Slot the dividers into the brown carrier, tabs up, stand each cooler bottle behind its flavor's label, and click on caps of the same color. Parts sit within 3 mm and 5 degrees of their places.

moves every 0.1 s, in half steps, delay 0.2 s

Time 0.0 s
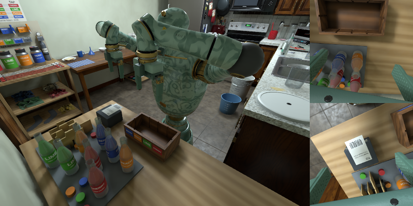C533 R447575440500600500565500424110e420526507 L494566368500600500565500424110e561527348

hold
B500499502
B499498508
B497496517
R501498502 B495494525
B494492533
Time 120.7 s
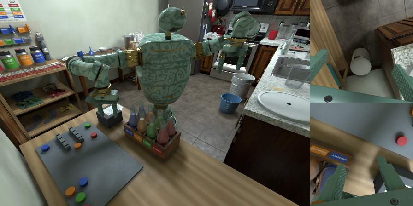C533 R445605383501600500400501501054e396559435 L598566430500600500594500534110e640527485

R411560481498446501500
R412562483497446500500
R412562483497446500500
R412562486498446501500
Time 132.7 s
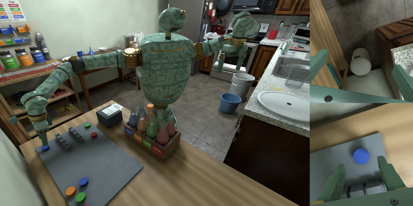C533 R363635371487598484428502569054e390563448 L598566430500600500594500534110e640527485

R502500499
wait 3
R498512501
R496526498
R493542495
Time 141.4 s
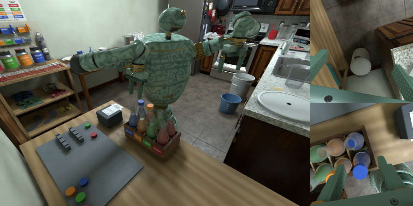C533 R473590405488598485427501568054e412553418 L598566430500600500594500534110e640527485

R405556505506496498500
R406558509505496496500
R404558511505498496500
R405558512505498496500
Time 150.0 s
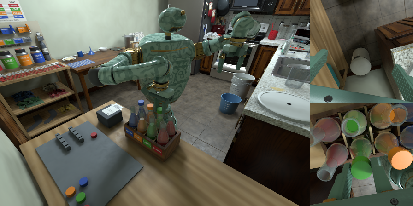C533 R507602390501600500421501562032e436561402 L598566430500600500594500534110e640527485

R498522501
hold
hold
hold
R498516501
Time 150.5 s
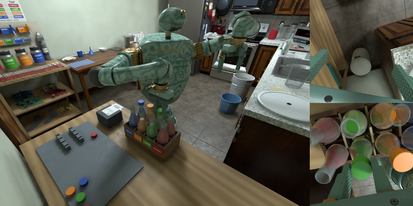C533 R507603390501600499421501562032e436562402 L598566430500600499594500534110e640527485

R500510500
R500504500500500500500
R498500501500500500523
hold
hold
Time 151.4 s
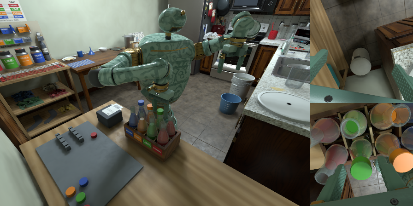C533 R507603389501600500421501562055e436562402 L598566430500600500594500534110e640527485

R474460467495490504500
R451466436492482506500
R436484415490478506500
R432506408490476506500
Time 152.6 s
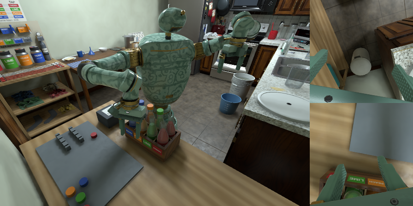C533 R474605351495598480403501526055e422558409 L598566430500600500594500534110e640527485

R409548449486476502500
R409550452484476500500
R407550456484476500500
R407550458484476500500
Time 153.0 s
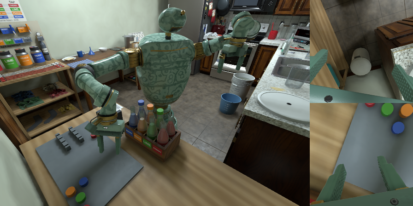C533 R455615338499595470400501508055e414563415 L598566430500600500594500534110e640527485

R407552461486476499500
R408552463486476499500
R416546469487478498500
R428540474487482498500
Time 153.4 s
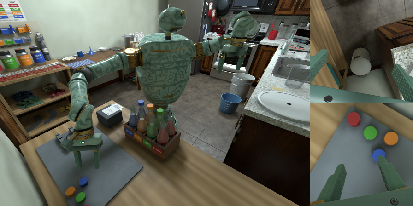C533 R436626329505592461401501490055e409568419 L598566430500600500594500534110e640527485

R449528483490488498500
R468518490494494500500
R486508496
hold
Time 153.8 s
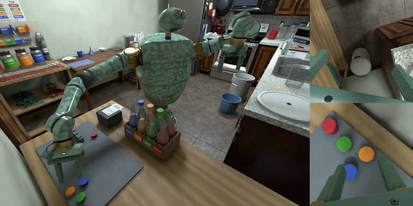C533 R421634323512588455403502476055e410573420 L597566430500600500594500534110e640527485

hold
hold
R498500501500498500500
hold
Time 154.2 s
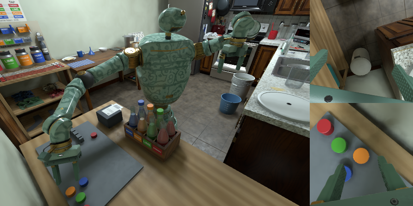C533 R419635322513588454403501476055e410574419 L598566430500600500594500534110e640527485

R502506499
R503516492
R504530483
R505542478
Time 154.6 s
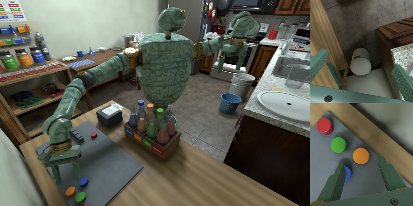C533 R419637322513588454403501475055e412575418 L598566430500600500594500534110e640527485

R506542479
R505530485
R502516493
R500504497
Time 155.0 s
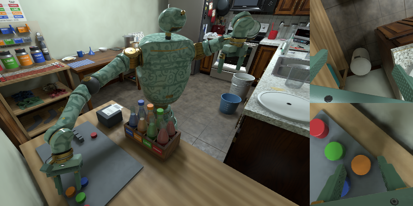C533 R420645318513588454403502475055e418579414 L598566429500600500594500534110e640527485

hold
hold
R500498500500500500460
R498498501500500500460
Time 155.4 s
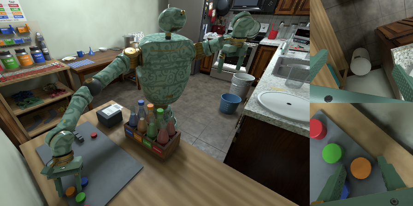C533 R420646317513588454403501475055e421580412 L598566430500600500594500534110e640527485

R501500502500500500461
hold
hold
hold
hold
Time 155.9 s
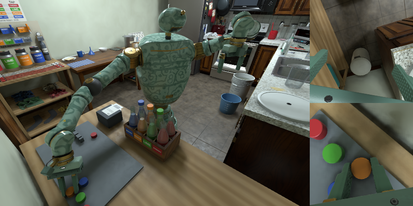C533 R420646317513588454403501475032e421580412 L598566430500600500594500534110e640527485

R498484501
R501464504
R512436514
R523416527
R535414544
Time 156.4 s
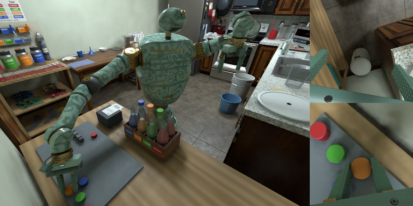C533 R421641317513588454403501475032e419578413 L598566429500600500594500534110e640527485

R545420553
R553428562
R558436569
R564442572
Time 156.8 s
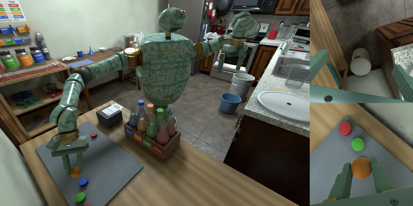C533 R430622329512588454403500475032e404568424 L598566430500600500594500534110e640527485

R565446573
R566454575
R568458576
R568460576
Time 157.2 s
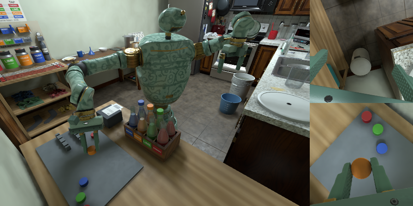C533 R442611342512588453403500475032e399565430 L598566430500600500594500534110e640527485

R568460576
R566460578
R569460578
R569462578
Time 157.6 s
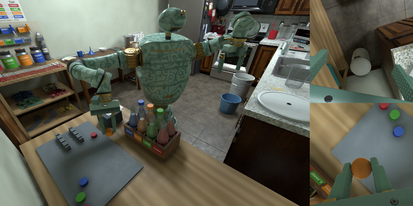C533 R458602361512588454403500475032e397562434 L598566430500600500594500534110e640527485

R569464578e512486480
R569462578
R568462576
R561466569
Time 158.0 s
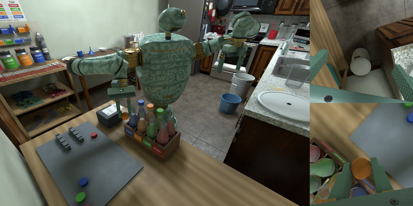C533 R472594378512588454403500475032e399560431 L598566430500600500594500534110e640527485

R552472558
R537480540
R521488524
R510494512
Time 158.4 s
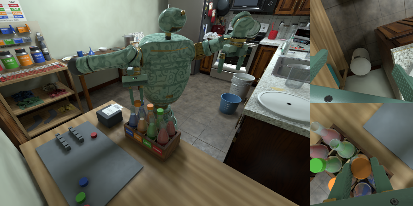C533 R482589389512588454403500475032e404557424 L598566430500600500594500534110e640527485

hold
hold
R500498500
hold
hold
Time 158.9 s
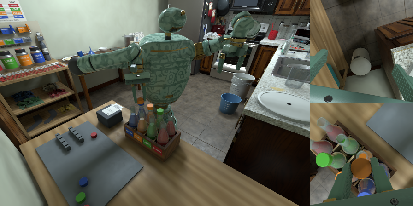C533 R484588391512588454403500475032e407556422 L598566430500600500594500534110e640527485

R501498502
hold
R501498502
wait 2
R502510487
R505522475
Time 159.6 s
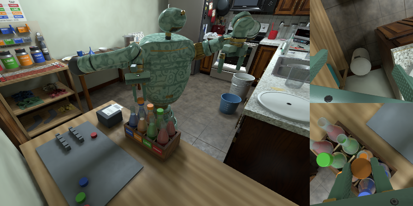C533 R484587391512588454403500475032e407556422 L598566430500600500594500534110e640527485

R506536474
R504544480
R502538490
R502528499
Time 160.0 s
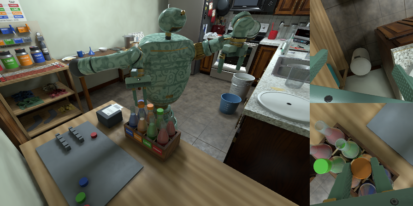C533 R485592387512588455403500475032e408558421 L598566430500600500594500534110e640527485

R501528502
R500530500
R500534500
R500524500
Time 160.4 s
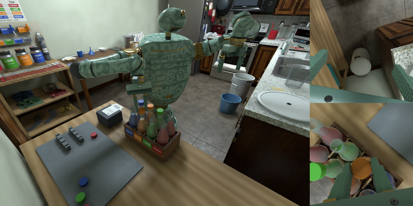C533 R485598386512588454403500475032e407561421 L598566430500600499594500534110e640527485

R500522503
hold
hold
hold
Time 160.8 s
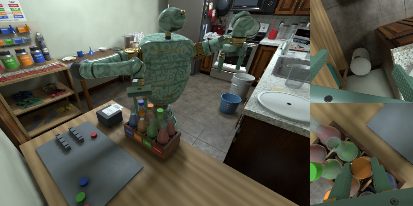C533 R485601386513587452403500475032e407562421 L598566430500600499594500534110e640527485

R500516500506500500500
R500510500503500500500
R500504500
R500500500500500500522
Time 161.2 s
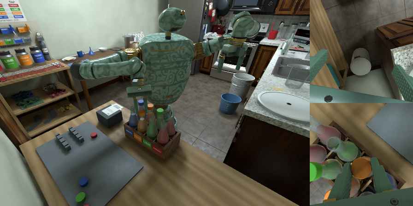C533 R485601386513587452403500475032e407562421 L598566430500600499594500534110e640527485

R501498502
hold
hold
R500496500
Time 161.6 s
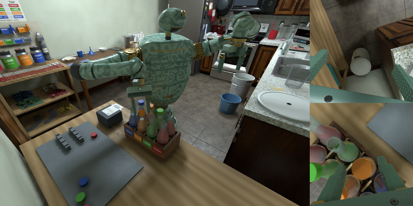C533 R486601386513587452403500475054e407562421 L598566430500600500594500534110e640527485

R500484500
R500468494
R502454475503502500500
R501452449506506500500
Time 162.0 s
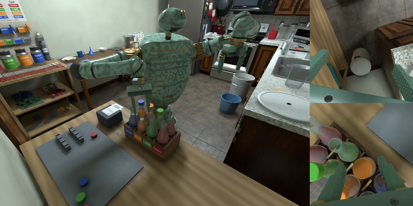C533 R486599385513587452403500475054e407562421 L598566430500600500594500534110e640527485

R495482426506510500500
R483516415507514502500
R461540417508516501500
R443548427508516501500
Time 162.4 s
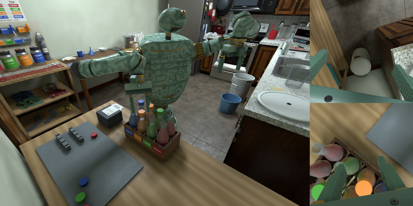C533 R485593373510589455402501480054e411559418 L598566430500600500594500534110e640527485

R433552436507516502500e486510512
R429554442507516502500
R425554446508518501500
R422556448508518501500
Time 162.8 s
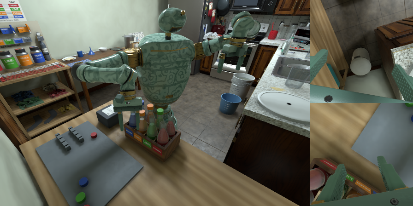C533 R474603358504592461400501491054e411562418 L598566430500600500594500534110e640527485

R420556450508516501500
R420556452508516501500
R420556452508516501500
R420556455508516501500
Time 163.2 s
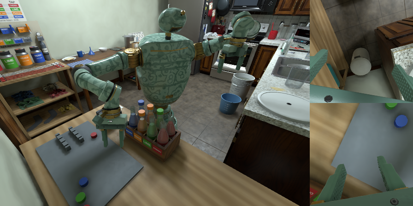C533 R458615346500595468400501504054e410565419 L598566430500600500594500534110e640527485

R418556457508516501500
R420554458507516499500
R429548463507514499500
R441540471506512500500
